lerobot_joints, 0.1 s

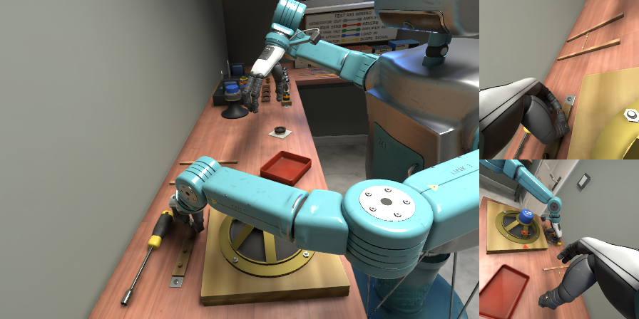R joints 123 50 -71 123 94 -83 43, 459 -136 1063, 0 0 -100, 83 56 0, 81, tips 15 -1 124, 21 94 126, 4 95 126. L joints 100 20 -87 61 91 -52 -9, 690 68 849, 0 0 -100, -67 74 0, 0, tips 17 -35 107, 18 -57 109, 6 -43 74. Torso joints 177. Base. Camera 575 529 1310, -3 -85 -53, -99 10 -10
{"right_j1.pos": 123.2, "right_j2.pos": 50.3, "right_j3.pos": -71.4, "right_j4.pos": 122.7, "right_j5.pos": 93.5, "right_j6.pos": -82.9, "right_j7.pos": 42.7, "right_grip.pos": 84, "right_thumb_x.pos": 14.6, "right_thumb_y.pos": -1.3, "right_thumb_z.pos": 124.2, "right_index_x.pos": 21.0, "right_index_y.pos": 94.2, "right_index_z.pos": 125.5, "right_middle_x.pos": 4.3, "right_middle_y.pos": 94.8, "right_middle_z.pos": 125.5, "left_j1.pos": 100.1, "left_j2.pos": 20.0, "left_j3.pos": -87.4, "left_j4.pos": 60.9, "left_j5.pos": 91.3, "left_j6.pos": -52.1, "left_j7.pos": -9.2, "left_grip.pos": 0, "left_thumb_x.pos": 17.2, "left_thumb_y.pos": -34.5, "left_thumb_z.pos": 106.6, "left_index_x.pos": 18.3, "left_index_y.pos": -56.6, "left_index_z.pos": 109.0, "left_middle_x.pos": 5.9, "left_middle_y.pos": -43.1, "left_middle_z.pos": 74.5, "t1.pos": 177.2, "forward.pos": 0.0, "left.pos": 0.0, "turn_left.pos": 0.0}

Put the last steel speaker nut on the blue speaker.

{"right_j1.pos": 123.2, "right_j2.pos": 50.3, "right_j3.pos": -71.4, "right_j4.pos": 122.7, "right_j5.pos": 93.5, "right_j6.pos": -82.9, "right_j7.pos": 42.6, "right_grip.pos": 84, "right_thumb_x.pos": 14.7, "right_thumb_y.pos": -1.6, "right_thumb_z.pos": 124.3, "right_index_x.pos": 21.0, "right_index_y.pos": 94.6, "right_index_z.pos": 125.6, "right_middle_x.pos": 4.4, "right_middle_y.pos": 95.6, "right_middle_z.pos": 125.5, "left_j1.pos": 100.0, "left_j2.pos": 20.0, "left_j3.pos": -87.4, "left_j4.pos": 60.9, "left_j5.pos": 91.3, "left_j6.pos": -52.1, "left_j7.pos": -9.2, "left_grip.pos": 1, "left_thumb_x.pos": 18.2, "left_thumb_y.pos": -34.5, "left_thumb_z.pos": 104.6, "left_index_x.pos": 19.3, "left_index_y.pos": -55.6, "left_index_z.pos": 105.9, "left_middle_x.pos": 5.9, "left_middle_y.pos": -43.1, "left_middle_z.pos": 71.5, "t1.pos": 177.2, "forward.pos": 0.0, "left.pos": 0.0, "turn_left.pos": 0.0}
